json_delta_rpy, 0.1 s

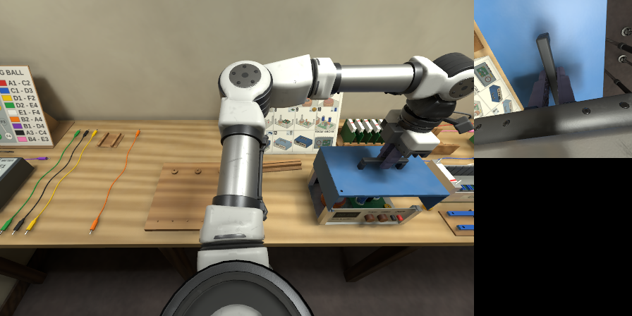R 596 -377 210, 0 0 -100, -100 -1 0, 14. Base. Head 0 48. Camera 249 0 609, 67 0 -74, 0 -100 0

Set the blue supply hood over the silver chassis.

{"arm": {"position": {"x": 0.0, "y": -0.3, "z": -1.5}, "grip": 0.00}}
